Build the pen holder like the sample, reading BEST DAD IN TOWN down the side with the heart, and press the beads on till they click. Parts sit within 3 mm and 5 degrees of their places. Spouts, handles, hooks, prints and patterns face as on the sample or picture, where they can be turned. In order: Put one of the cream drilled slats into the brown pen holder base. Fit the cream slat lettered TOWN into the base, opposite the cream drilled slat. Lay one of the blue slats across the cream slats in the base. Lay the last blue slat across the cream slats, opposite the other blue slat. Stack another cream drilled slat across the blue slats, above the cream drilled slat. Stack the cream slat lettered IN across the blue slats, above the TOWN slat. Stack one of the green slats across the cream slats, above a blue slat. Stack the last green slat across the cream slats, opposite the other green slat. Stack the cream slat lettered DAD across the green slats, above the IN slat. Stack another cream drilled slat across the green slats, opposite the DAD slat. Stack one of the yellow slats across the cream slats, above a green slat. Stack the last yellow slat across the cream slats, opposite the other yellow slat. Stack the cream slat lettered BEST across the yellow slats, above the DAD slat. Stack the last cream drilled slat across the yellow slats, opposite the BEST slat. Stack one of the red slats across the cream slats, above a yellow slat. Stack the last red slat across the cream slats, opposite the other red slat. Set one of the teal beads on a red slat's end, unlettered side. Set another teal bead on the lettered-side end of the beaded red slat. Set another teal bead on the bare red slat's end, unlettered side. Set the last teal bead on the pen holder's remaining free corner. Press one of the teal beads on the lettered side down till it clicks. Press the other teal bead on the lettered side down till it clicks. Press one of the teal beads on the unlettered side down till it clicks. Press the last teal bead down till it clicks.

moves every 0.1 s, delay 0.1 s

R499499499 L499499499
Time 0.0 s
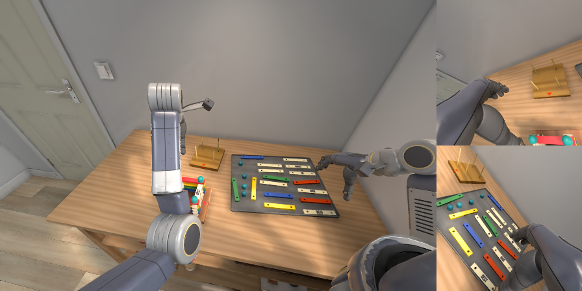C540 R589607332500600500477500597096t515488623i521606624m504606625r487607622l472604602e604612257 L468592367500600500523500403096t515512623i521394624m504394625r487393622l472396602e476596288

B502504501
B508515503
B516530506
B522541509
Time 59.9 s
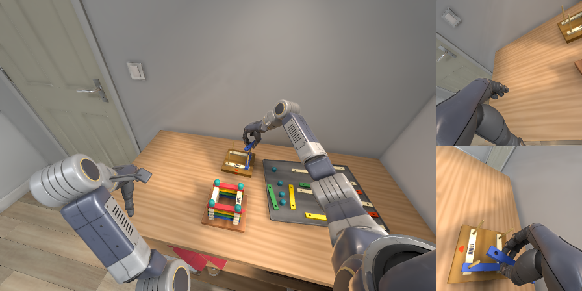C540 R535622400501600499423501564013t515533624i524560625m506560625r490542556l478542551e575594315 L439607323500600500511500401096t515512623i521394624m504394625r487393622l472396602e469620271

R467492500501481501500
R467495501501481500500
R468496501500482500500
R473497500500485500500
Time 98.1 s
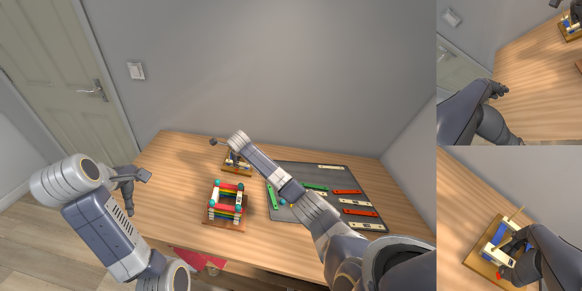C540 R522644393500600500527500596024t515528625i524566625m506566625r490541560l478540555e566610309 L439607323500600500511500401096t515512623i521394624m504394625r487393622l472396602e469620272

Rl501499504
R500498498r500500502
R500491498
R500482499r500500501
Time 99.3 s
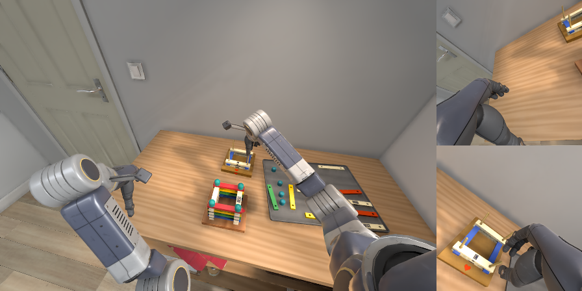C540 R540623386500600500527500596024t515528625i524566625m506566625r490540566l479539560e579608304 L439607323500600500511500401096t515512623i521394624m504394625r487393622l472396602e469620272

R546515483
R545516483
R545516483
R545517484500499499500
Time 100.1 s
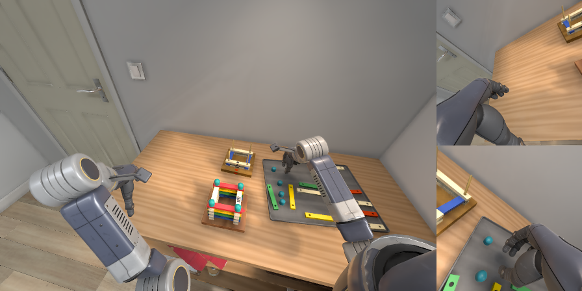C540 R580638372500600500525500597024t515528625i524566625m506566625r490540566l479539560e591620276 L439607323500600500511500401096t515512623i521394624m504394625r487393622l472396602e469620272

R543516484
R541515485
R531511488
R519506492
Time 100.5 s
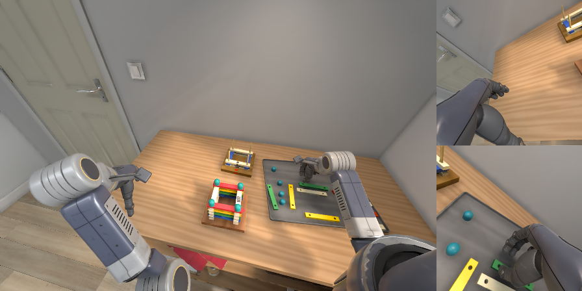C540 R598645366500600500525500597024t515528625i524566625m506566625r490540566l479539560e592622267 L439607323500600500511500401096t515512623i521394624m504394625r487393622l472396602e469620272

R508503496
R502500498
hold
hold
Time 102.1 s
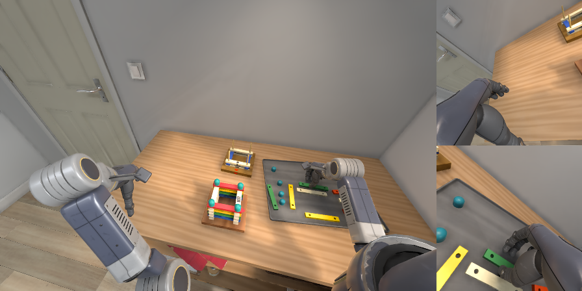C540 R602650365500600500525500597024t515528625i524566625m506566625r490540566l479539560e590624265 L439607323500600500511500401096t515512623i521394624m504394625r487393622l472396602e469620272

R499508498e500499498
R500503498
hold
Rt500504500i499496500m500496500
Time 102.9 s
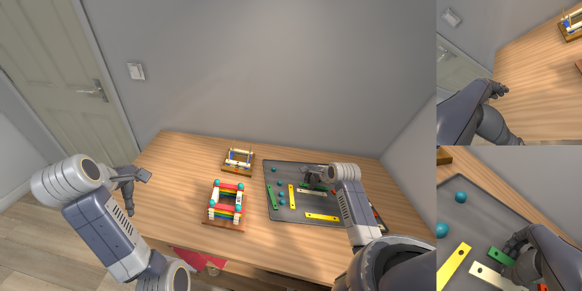C540 R602653365500600500525500597017t515530625i524561626m506561626r490540566l479539560e590624265 L439607323500600500511500401096t515512623i521394624m504394625r487393622l472396602e469620272

Rt501514495i499496498m500496497r500500498l500500498
Rt502521492i498493497m500493496r500500497
Ri498491497m500491496l501500497
Ri499490497r500500497
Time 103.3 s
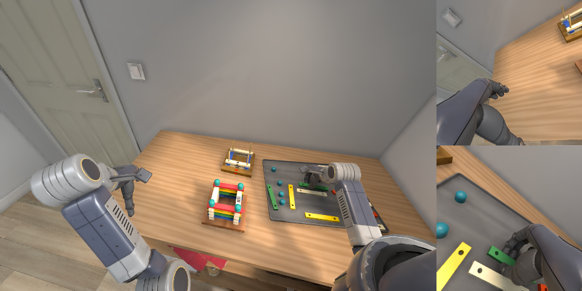C540 R602653365500600500525500597013t516533624i523561625m507561625r490540564l479539558e590624265 L439607323500600500511500401096t515512623i521394624m504394625r487393622l472396602e469620272

Rt501518494r500500497l501501497
Rm499491496r500500497
Rr500500497l500500498
Rr500500497l500500498
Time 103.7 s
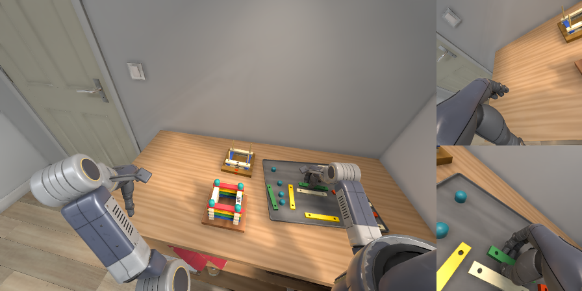C540 R602653365500600500525500597013t516533624i524561625m507561625r490540560l479540555e590624264 L439607323500600500511500401096t515512623i521394624m504394625r487393622l472396602e469620272

R500499499
R500491499
R498481500500499500500r499501499l500501498
R490470503500495500500
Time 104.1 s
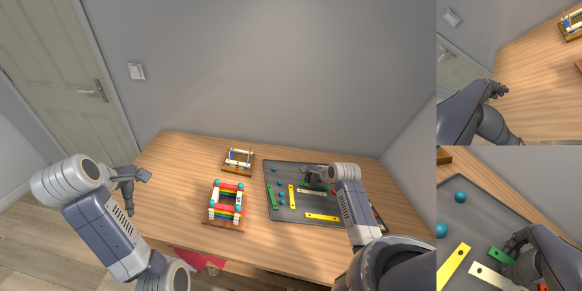C540 R602651365500600500524500597013t515533624i524561625m507561625r491540558l479540553e591623265 L439607323500600500511500401096t515512623i521394624m504394625r487393622l472396602e469620272

R481464507500491500500
R472470510500486500500t502518494r500501499l500501499
R466480512500483500500
R464487514500482500500
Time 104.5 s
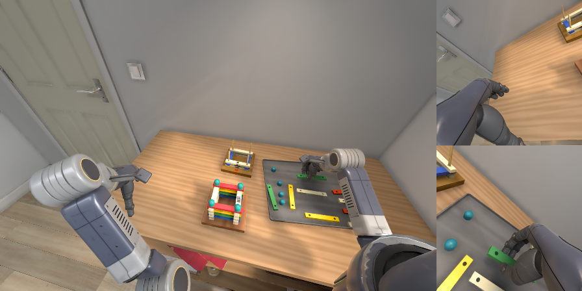C540 R592639368500600500508500600013t515533624i524561625m507561625r490541557l478541551e595618272 L439607323500600500511500401096t515512623i521394624m504394625r487393622l472396602e469620272

R463488514500482500500r500502499e505487520
R463487514500482500500
R464487513500482500500
R464488513501482501500
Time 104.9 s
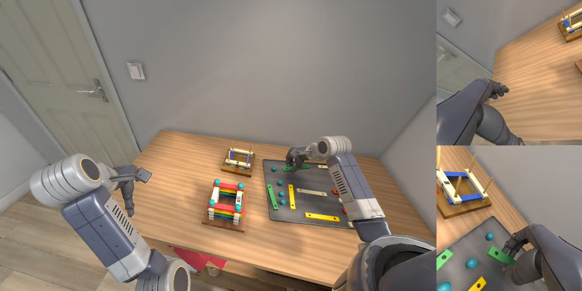C540 R577633375501600499481501598013t515533624i524561625m507561625r490543556l478542551e596612282 L439607323500600500511500401096t515512623i521394624m504394625r487393622l472396602e469620272

R464488514501483501500
R463487514500483500500
R463487513500482500500
R464487513500482500500
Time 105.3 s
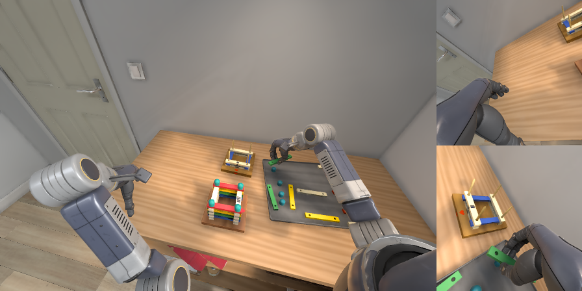C540 R561628382500600499455501590013t515533624i524561625m507561625r490543556l478542551e594606293 L439607323500600500511500401096t515512623i521394624m504394625r487393622l472396602e469620272

R464488513501482500500e490482527
R464488513501482500500
R464488513500482501500
R463489514500482501500
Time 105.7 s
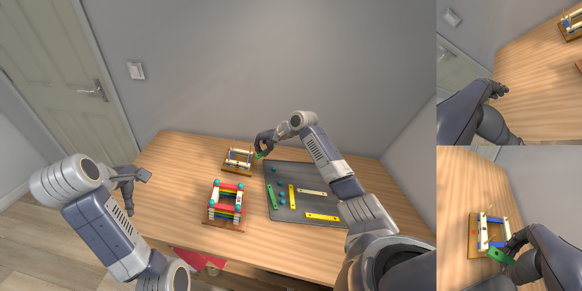C540 R546623388500600500433500574013t515533624i524561625m507561625r490543556l478542551e588598305 L439607323500600500511500401096t515512623i521394624m504394625r487393622l472396602e469620272

R463491514500482500500
R464492513501483500500
R464494513501483500500
R464497513500482500500
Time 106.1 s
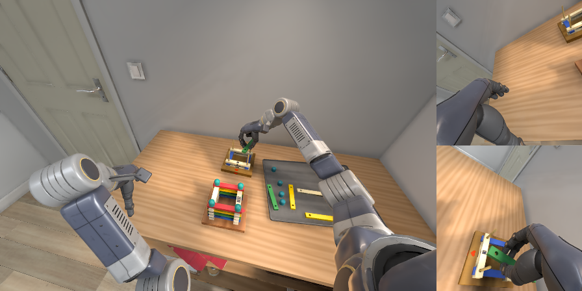C540 R530620395500600500415500553013t515533624i524561625m507561625r490543556l478542551e576590316 L439607323500600500511500401096t515512623i521394624m504394625r487393622l472396602e469620272

R465498513500483500500
R472499510501487500500
R481500506501491500500
R491500501501495500500
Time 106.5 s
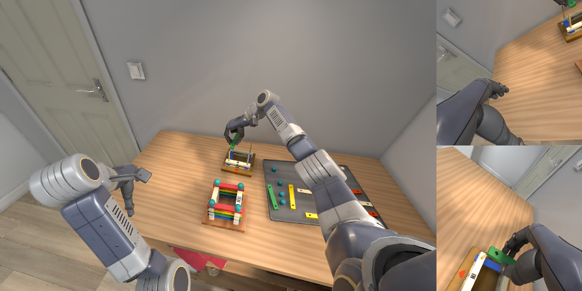C540 R517620401500600500405500533013t515533624i524561625m507561625r490543556l478542551e562582323 L439607323500600500511500401096t515512623i521394624m504394625r487393622l472396602e470620271

R497499499
hold
hold
Rt503518494i498490496
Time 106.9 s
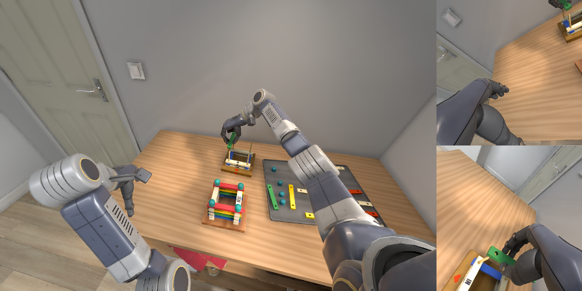C540 R515620401500600500405500530013t515533624i524561625m507561625r490543556l478542551e561581324 L439607323500600500511500401096t515512623i521394624m504394625r487393622l472396602e469620272

hold
hold
R500500498
hold
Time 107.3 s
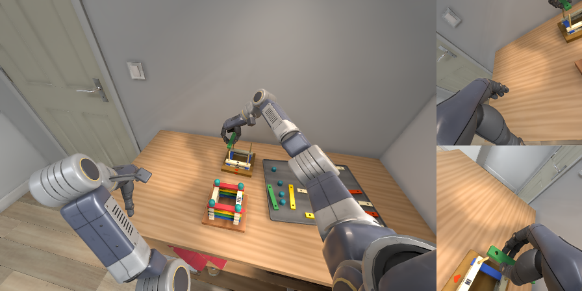C540 R515620401500600500405500530013t516533624i524561625m506561625r490543556l478542551e562581324 L439607323500600500511500401096t515512623i521394624m504394625r487393622l472396602e469620272

hold
hold
R500504498500499500500
R500510498500498500500
R500511498
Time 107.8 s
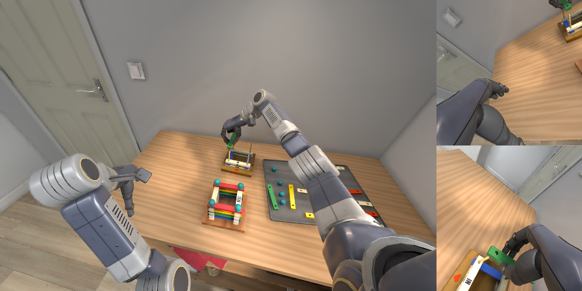C540 R516621401500600500404500529013t516533624i524561625m506561625r490543556l478542551e561582324 L439607323500600500511500401096t515512623i521394624m504394625r487393622l472396602e469620272

R499509498
R500507498
R500506498
R500505498
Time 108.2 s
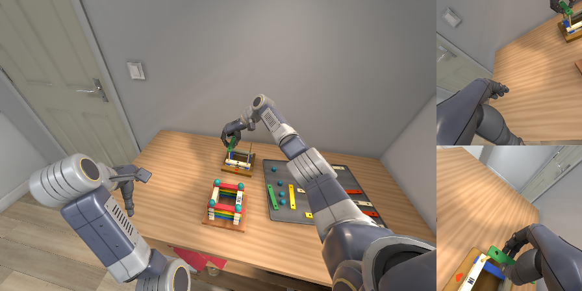C540 R516626401500600500404500528013t516533624i524561625m506561625r490543556l478542551e561584323 L439607323500600500511500401096t515512623i521394624m504394625r487393622l472396602e469620272

R499505498
hold
hold
hold
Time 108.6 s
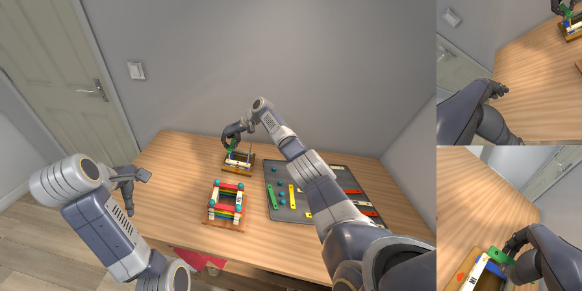C540 R515628401500600500404500528013t516533624i524561625m506561625r490543556l478542551e561585323 L439607323500600500511500401096t515512623i521394624m504394625r487393622l472396602e469620272

hold
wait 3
R500507498
R500516498
R499525498
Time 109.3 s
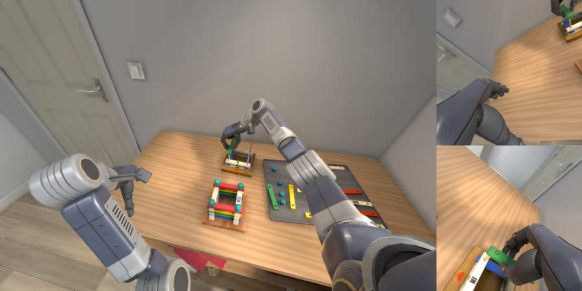C540 R516631401500600500404500528013t516533624i524561625m506561625r490543556l478542551e560586323 L439607323500600500511500401096t515512623i521394624m504394625r487393622l472396602e469620272

R499529498
R500523499
R500513498t501514496i499492498m499494498
R499505498t500505499i500497499m500498499
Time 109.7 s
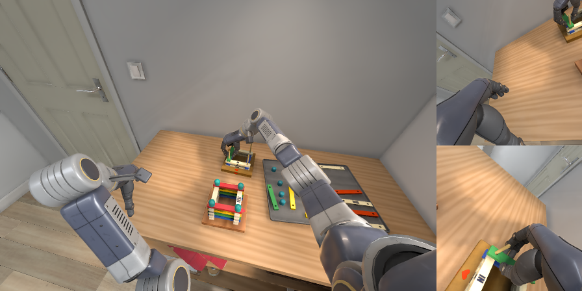C540 R516641401500600500404500528013t516533624i524561625m506561625r490543556l478542551e558589322 L439607323500600500511500401096t515512623i521394624m504394625r487393622l472396602e469620271

Rt500499500i500501500m500501500
Rt500498500i500502500m500502500
Rt500497500i500503500m500503500
Ri500503500m500503500
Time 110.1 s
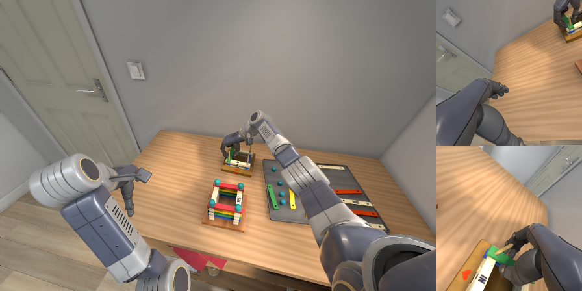C540 R515641401500600500404500528019t516530624i524563625m506563625r490543556l478542551e558590322 L439607323500600500511500401096t515512623i521394624m504394625r487393622l472396602e469620272

Rr500499501l500500501
Rt500499500m500502500r500498504l500499503
Ri500501500r500499503l501497504
Rt499499500r500499506l500499504
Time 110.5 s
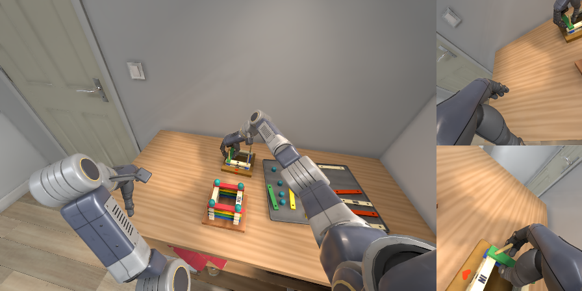C540 R515641401500600500404500528023t516528624i524565625m506566625r490542559l478540553e558589322 L439607323500600500511500401096t515512623i521394624m504394625r487393622l472396602e469620272

Rl500499502
Ri500501500l500500502
Rr500500502
R500497498r500500502l501500502e501494503
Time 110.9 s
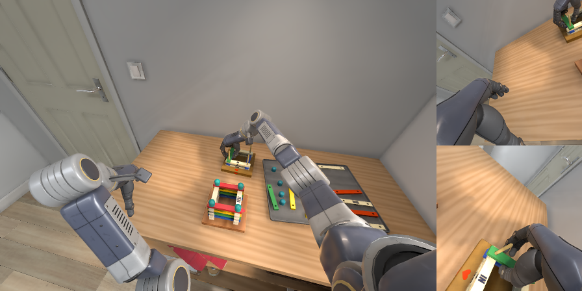C540 R515641401500600500404500528024t515528624i524566625m506566625r490541563l478539556e558589322 L439607323500600500511500401096t515512623i521394624m504394625r487393622l472396602e469620272

R500490498r500500502e503492503
R500480499l500500502e502492502
R499465498r500499501l500500502
R501454495
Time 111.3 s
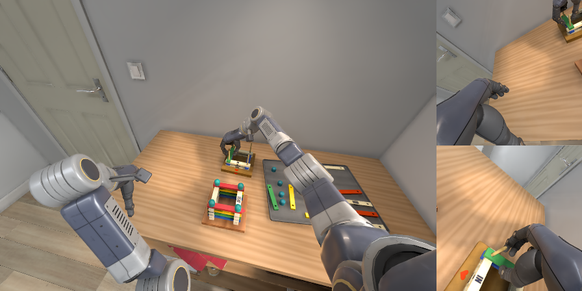C540 R515633401500600500404500528024t515528624i524566625m506566625r490541565l478539559e560586322 L439607323500600500511500401096t515512623i521394624m504394625r487393622l472396602e469620271

R511459485500498500500
R521473473499496500500
R528495465499495500500
R531513461500494500500e535527476
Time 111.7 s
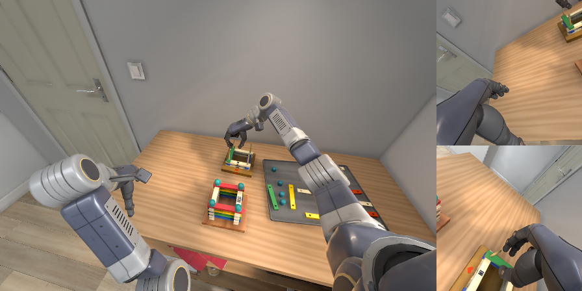C540 R523622391500600500403500524024t515528624i524566625m506566625r490540566l479539559e572590318 L439607323500600500511500401096t515512623i521394624m504394625r487393622l472396602e469620272

R531522459500493500500e533529472
R531523459499493500500e528528470
R531523459499493500500e523527469
R531522459499493500500e520524467
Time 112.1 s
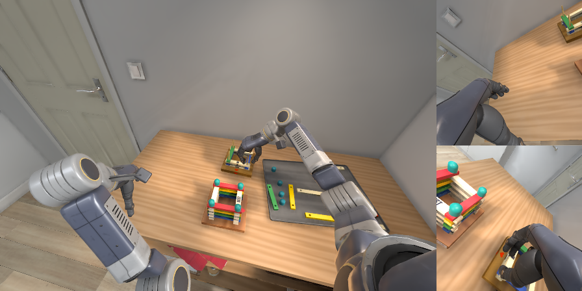C540 R537631374500600501401500514024t515528624i524566625m506566625r490540566l479539559e585602304 L439607323500600500511500401096t515512623i521394624m504394625r487393622l472396602e469620272

R531522460499494500500e517523466
R531522460499494500500e514521465
R531522461500494500500e512519465
R529520463500494500500
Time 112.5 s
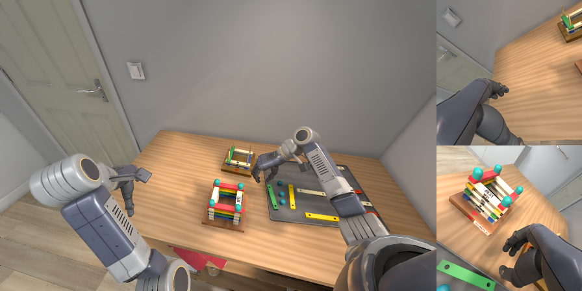C540 R551641357500600501400500505024t515528624i524566625m506566625r490540566l479539559e592612288 L439607323500600500511500401096t515512623i521394624m504394625r487393622l472396602e469620272

R522515471499495500500
R514509481499497500500
R506504491
R501501497
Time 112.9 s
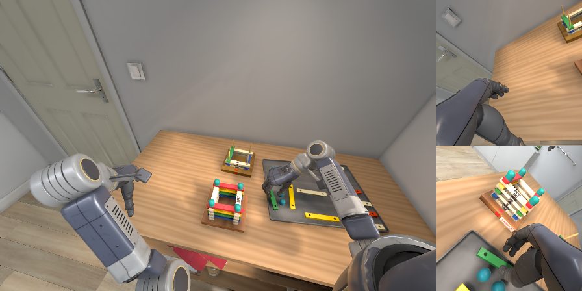C540 R557646348499600500400499500024t515528624i524566625m506566625r490540566l479539559e593616280 L439607323500600500511500401096t515512623i521394624m504394625r487393622l472396602e469620272

R499499499500499499500
hold
R500500499500500500500
R501504500
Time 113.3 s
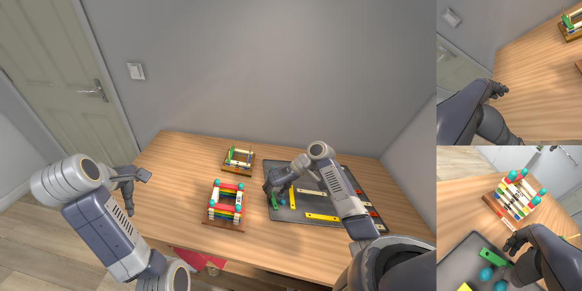C540 R558646348500600500400500500024t515528624i524566625m506566625r490540566l479539559e593616280 L439607323500600500511500401096t515512623i521394624m504394625r487393622l472396602e469620272

R502508500
R501510500
R501510499
R501506499
